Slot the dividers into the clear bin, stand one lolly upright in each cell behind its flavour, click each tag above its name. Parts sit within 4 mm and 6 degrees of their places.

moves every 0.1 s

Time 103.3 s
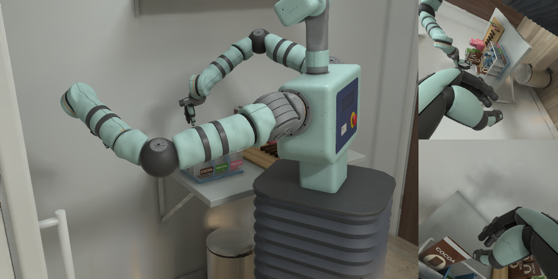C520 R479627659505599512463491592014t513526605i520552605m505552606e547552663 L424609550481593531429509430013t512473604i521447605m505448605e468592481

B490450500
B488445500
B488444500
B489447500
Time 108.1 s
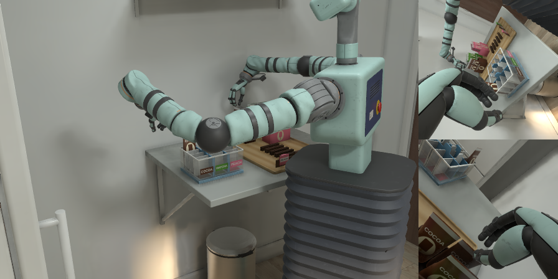C520 R528633746494600496415493448014t513526605i520552605m505552606e602585713 L453608580480593531429508430013t512473604i521447605m505448605e497592511

hold
R502504499
R502510499500499500500t500503500i500497500m500496500
R502512499t500506500i500495500m500494500e493512496
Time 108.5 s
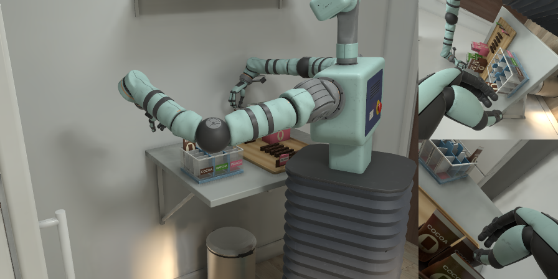C520 R528636746494600496415493447011t513527605i520551605m505551606e602586713 L453608580480593531429508430013t512473604i521447605m505448605e497592511

R502510499i500495500
R501505499t500505500i500495500m500494500
Rt500505500i500494500m500494500
Rt500503500m500497499
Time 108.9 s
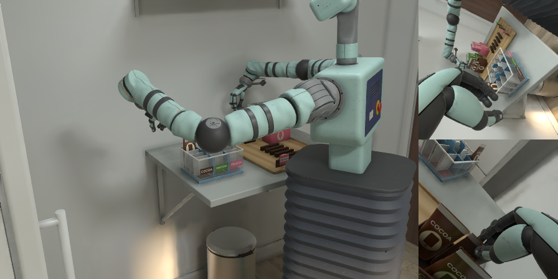C520 R528639746494600496415493447001t513531605i521545606m506545606e601589712 L453608580480593531429508430013t512473604i521447605m505448605e497592511

R502499499t500506498i499498499m500497498
Rt501513494i498497497m499496496
Rt501516493i498495497m499494496
hold
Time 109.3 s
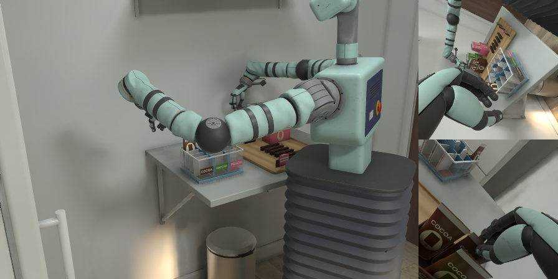C520 R528639746494600496415493447000t513534604i520546605m505545605e601589712 L453608580480593531429508430013t512473604i521447605m505448605e497592511

Ri498492497m499492497
R501495498
R501490498
R501479498
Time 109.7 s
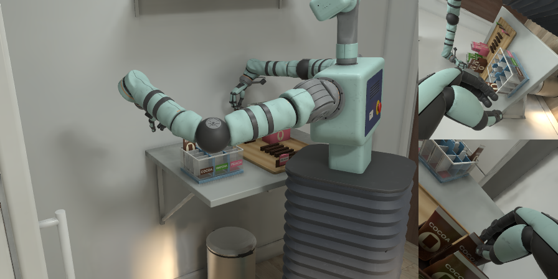C520 R528636746494600496415493447000t513533604i519545605m505544606e601588712 L453608580480593531429508430013t512473604i521447605m505448605e497592511

R501467498e502491501
R502457498
R502449499
R501444498
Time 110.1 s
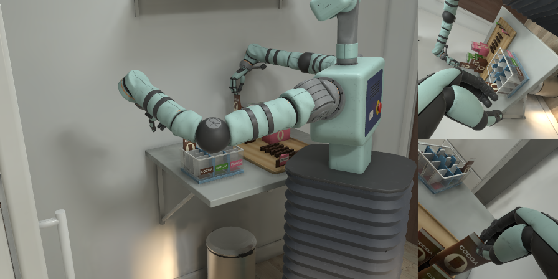C520 R528620746494600496415493447000t513533604i519545605m505544606e603581714 L453608580480593531429508430013t512473604i521447605m505448605e497592511

R500443496500501500500
R497447491500503500500
R494453486500506500500
R491464478500510500500
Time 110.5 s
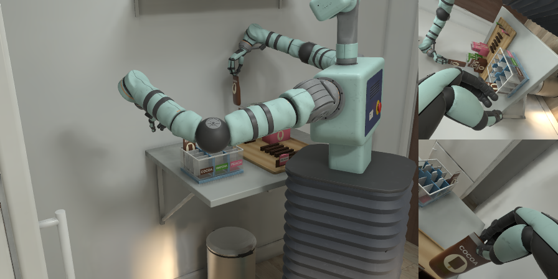C520 R526595741494600497412494454000t513533604i519545605m505544606e604571714 L453608580480593531429508430013t512473604i521447605m505448605e497592511

R487476471500514500500
R483487464499517501500
R479494457499520501500
R476498452500522501500
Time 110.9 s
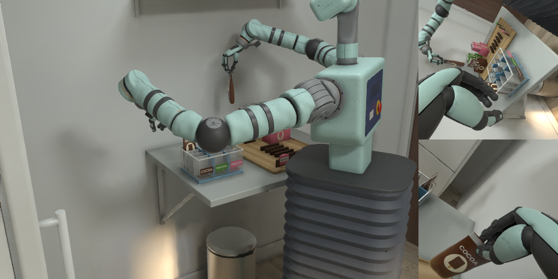C520 R518591724494600499402494480000t513533604i519545605m505544606e611568716 L453608580480593531429508430013t512473604i521447605m505448605e497592511

R474499450500522501500
R474499450499523501500
R474499450499523500500
R475498450499523500500
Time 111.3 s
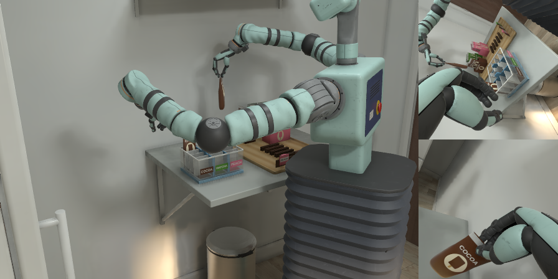C520 R507591702494600501401494515000t513533604i519545605m505544606e606563713 L453608580480593531429508430013t512473604i521447605m505448605e497592511

R475498450499524501500
R475498451500524501500
R475498451500524500500
R475498450499524500500
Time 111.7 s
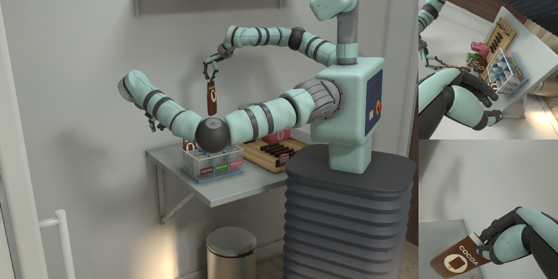C520 R496591680495600504413494549000t513533604i519545605m505544606e588555704 L453608580480593530429508430013t512473604i521447605m505448605e497592511

R475498450499523501500
R476498452500523501500
R477498454500523501500t500514495m500493496
R480498458500520501500
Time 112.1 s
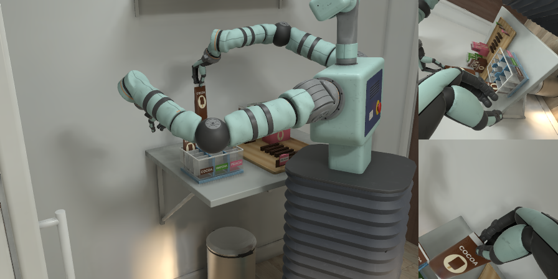C520 R485591658496600505435493576000t513533604i519545605m505544605e568548682 L453608580480593531429508430013t512473604i521447605m505448605e497592511

R484498465500517500500
R488498473500513501500
R491499480500509501500
R495504488500506501500
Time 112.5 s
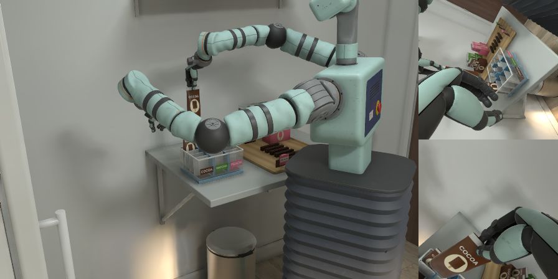C520 R480591647497600506450493587000t512533604i519545605m505544605e559547663 L453608580480593531429508430013t512473604i521447605m505448605e497592511

R499512495500503501500
R501523499
R502532500
R502534500
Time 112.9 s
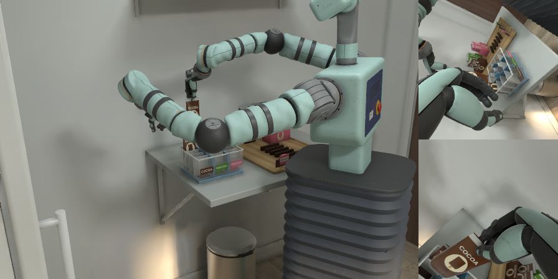C520 R479603646496600506452493587000t512533604i519545605m505544605e557552661 L453608580480593531429508430013t512473604i521447605m505448605e497592511

R502530500
R502520500
R502507500
hold
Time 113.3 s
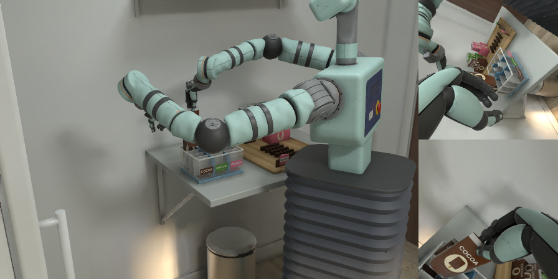C520 R479611646496600506452493587000t512533604i519545605m505544605e556557662 L453608580480593531429508430013t512473604i521447605m505448605e497592511

hold
hold
R502498501
R502498502
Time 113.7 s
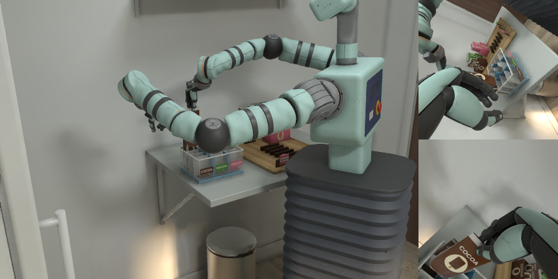C520 R479611646496600506452493587000t512533604i519545605m505544605e556557662 L453608580480593531429508430013t512473604i521447605m505448605e497592511

hold
hold
hold
R502500501
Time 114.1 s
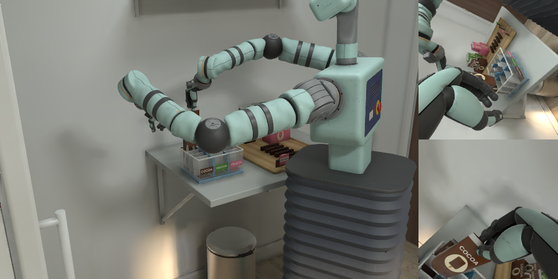C520 R479611646496600506452493587000t512533604i519545605m505544605e556557662 L453608580480593531429508430013t512473604i521447605m505448605e497592511

R502502501501499500500
R502506501501498500500
R501512501501498500500
R501523501501498500500
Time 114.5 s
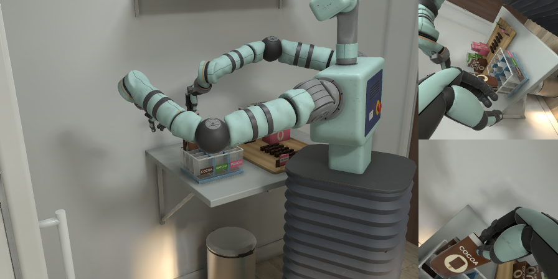C520 R479616647496600508449491586000t512533604i519545605m505544605e555559663 L453608580480593531429508430013t512473604i521447605m505448605e497592511

R501533500
R502537500500499500500
R502536501
R502527500i499494498
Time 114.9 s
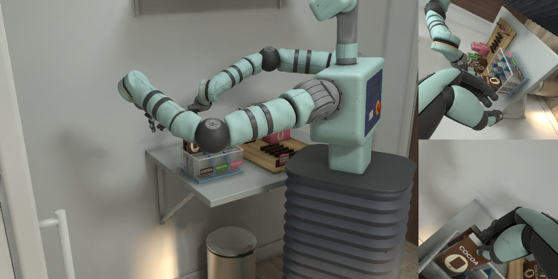C520 R479632647497600508448491585000t512533604i519545605m505544605e554568662 L453608580480593531429508430013t512473604i521447605m505448605e497592511

R502516500
R502506500
hold
hold
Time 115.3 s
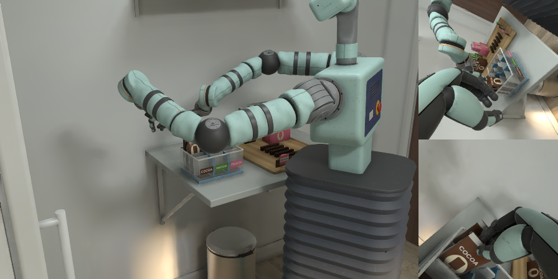C520 R479636646496600508448491585000t513533604i520545605m505544605e554571662 L453608580480593531429508430013t512473604i521447605m505448605e497592511

hold
R502499501
R502500501
R501501501500499500500
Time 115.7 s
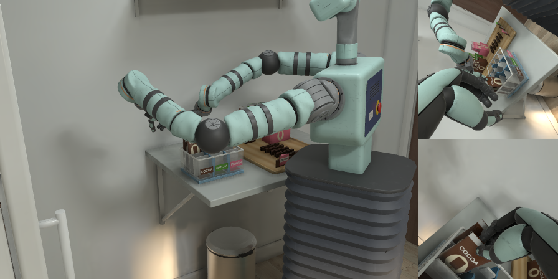C520 R479636647496600508448491585000t513533604i520545605m505544605e554572662 L453608580480593531429508430013t512473604i521447605m505448605e497592511

R501501501
R502501500
R502500500
R502500500
Rt500511496i499495498m500494497
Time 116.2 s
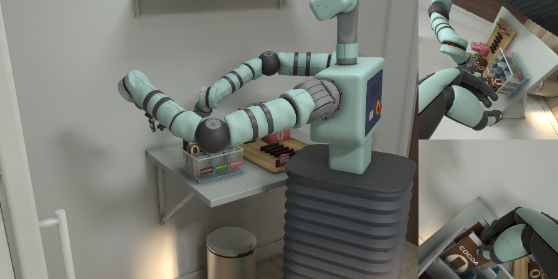C520 R479637647496600508448491585000t512533604i520545605m505544605e554572662 L453608580480593531429508430013t512473604i521447605m505448605e497592511

Rt500504499i500498499m500498499
Rt500499500i500501500m500501500
Rt500499500i500502500
Rt500498500i500502500m500502500
Rt500498500i500503500m500503500
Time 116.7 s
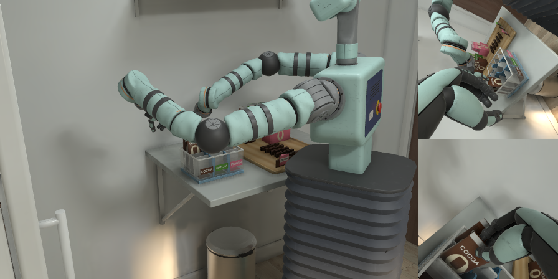C520 R479637647496600508448491585004t512531605i520548605m505546606e554573662 L453608580480593531429508430013t512473604i521447605m505448605e497592511

Rt500495500i500505500m500507500
Rt500495500
Rt500497500m500504500
hold
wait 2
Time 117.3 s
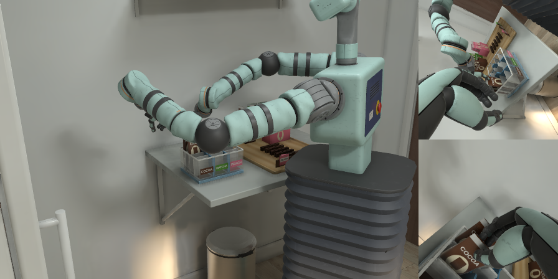C520 R479637647496600508448491585014t512527605i520552605m505553606e554573662 L453608580480593531429508430013t512473604i521447605m505448605e497592511

R502493501
R503486501500499500500
R506480505500497500500
R509477510500495500500
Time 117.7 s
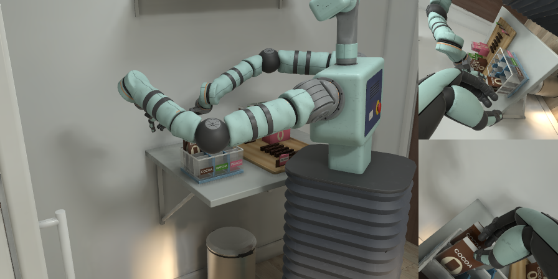C520 R479632648496600508446491584014t512526605i520552605m505553606e555569665 L453608580481593531429508430013t512473604i521447605m505448605e497592511

R514479517500492500500
R518483524500488500500
R523490532500484499500
R528496538499481499500e535496549
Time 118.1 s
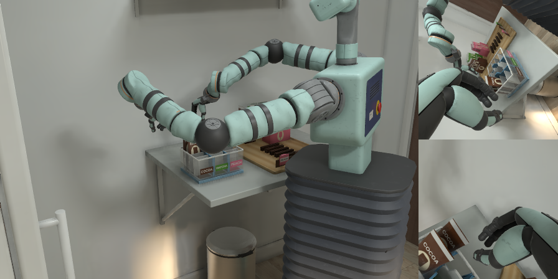C520 R486626658495600508432491572014t512526605i520552605m505553606e563563681 L453608580481593531429508430013t512473604i521447605m505448605e497592511

R531498542499478500500e544499551
R533499544500477500500e550503548
R534499545500477499500e554504542
R534498545500476499500
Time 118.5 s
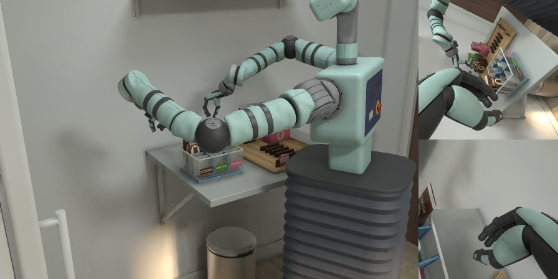C520 R499626678493600505411492545014t512526605i520552605m505553606e585563704 L453608580480593531429508430013t512473604i521447605m505448605e497592511

R534499545499476499500
R533499545499477499500
R533500546500476499500
R533499545500476499500
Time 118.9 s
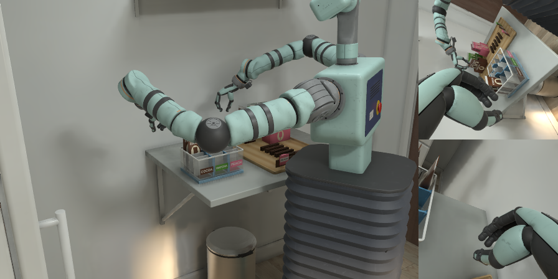C520 R513626698493600502401493510014t512526605i520552605m505553606e608564714 L453608580480593531429508430013t512473604i521447605m505448605e497592511

R533498545500476500500
R532498545500476500500
R531500543500477500500
R529501539500478500500
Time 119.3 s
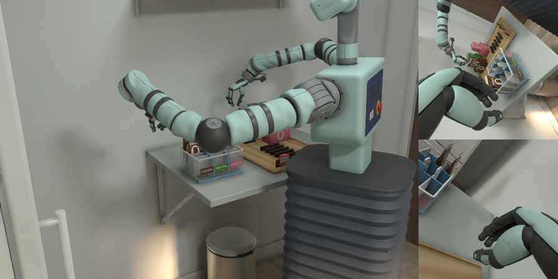C520 R526626719493600499403493475014t512526605i520552605m505553606e622569717 L453608580480593531429508430013t512473604i521447605m505448605e497592511

R525505533500480500500
R521511527500483500500
R516514520500488500500
R511514514500492500500
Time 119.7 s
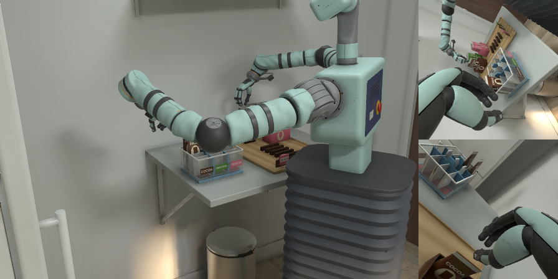C520 R535631732493600496413492452014t512526605i520552605m505553606e622577718 L453608580480593531429508430013t512473604i521447605m505448605e497592511

R506509507500496500500
hold
hold
hold
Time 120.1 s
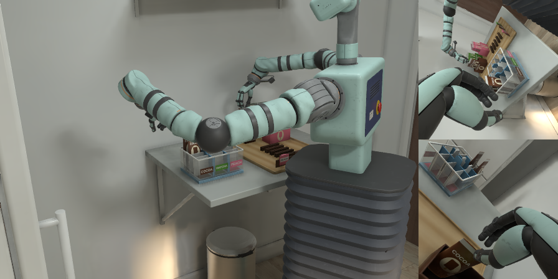C520 R536633734493600496415492448014t512526605i520552605m505553606e621579717 L453608580480593531429508430013t512473604i521447605m505448605e497592511

R501498499
hold
R500499499
hold
hold
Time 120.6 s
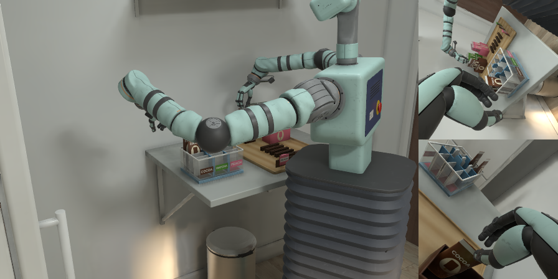C520 R536633734494600496415492449014t512526605i520552605m505553606e621579717 L453608580480593531429508430013t512473604i521447605m505448605e497592511

R501498499
hold
R501499499
R501505499500499499500
R500511499t500504500i500497500m500497500e495513499
R500512499t500506500i500495500m500494500
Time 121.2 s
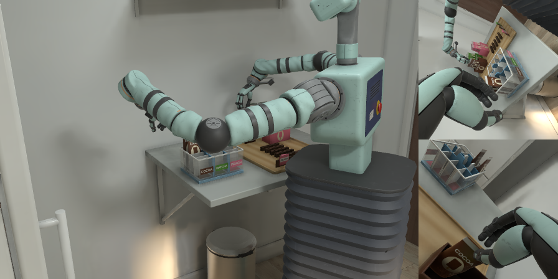C520 R536637734495600496415493448011t512528605i520551606m505551606e620581717 L453608580480593531429508430013t512473604i521447605m505448605e497592511

R501510499t500506500i500494500
R502505500t500506500i500494500m500494500
Rt500505500i500494500m500494500
Rt501503499i500498499m500498499
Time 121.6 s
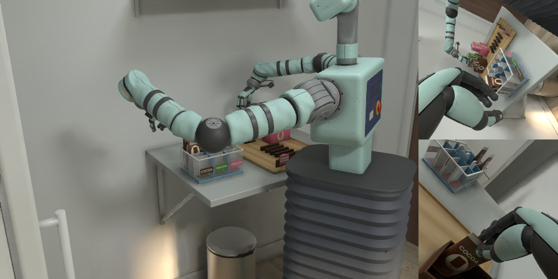C520 R536639734494600496415493448001t512532605i520546606m506546606e620583717 L453608580480593531429508430013t512473604i521447605m505448605e497592511

Rt501509496i499496497m500497497
Rt502515494i498495497m499495496
Rt502516493i498494497m499494496
R501497499t502514494i498493497m499493496
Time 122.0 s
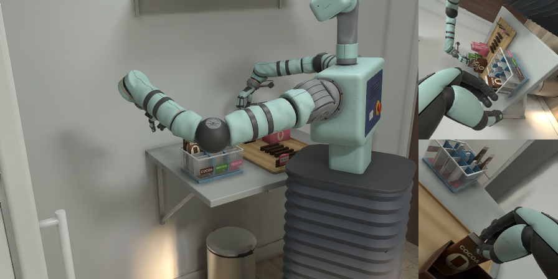C520 R536639734495600496415493448000t513534604i520546605m505546605e620584717 L453608580480593531429508430013t512473604i521447605m505448605e497592511

R501492499
R501485499m500493497
R501474499
R501463498
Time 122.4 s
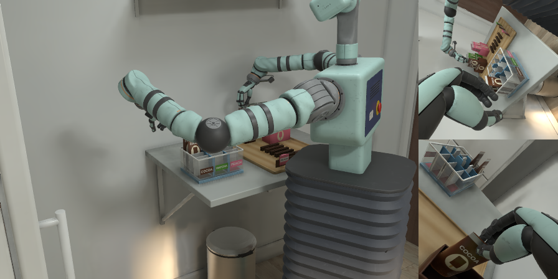C520 R536631734495600496415493448000t513534604i520546605m506546605e621581717 L453608580480593531429508430013t512473604i521447605m505448605e497592511

R500453497
R498447495500502500500
R495446489500505500500
R492448483500508500500e502474498
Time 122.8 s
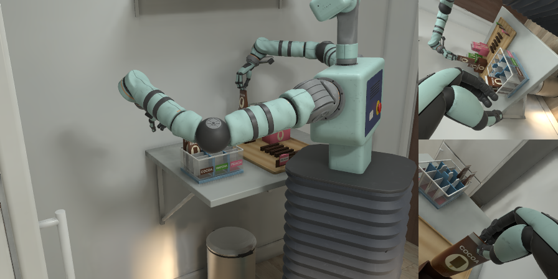C520 R534609731494600497412494453000t513534604i520546605m506546605e623571717 L453608580480593531429508430013t512473604i521447605m505448605e497592511

R489450478500510500500e501473496
R486453473500512500500
R482462467499516500500
R478467461499519501500
